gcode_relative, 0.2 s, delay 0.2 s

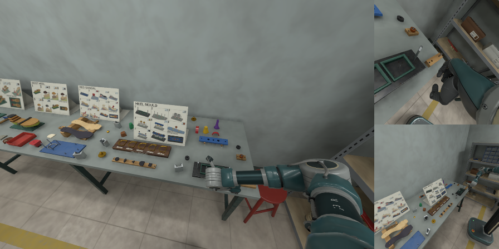R 400 -240 74, 4 -3 -100, 14 -99 3, 11, tips 17 29 106, 18 65 108, 6 43 74, -10 40 66, -22 39 60. Base. Camera 137 -10 755, 75 -5 -66, -7 -100 0

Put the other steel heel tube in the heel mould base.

G91 G1 X9.6 Y-44.5 Z-1.1 A0.6 B0.4 C-2.1 S10.7
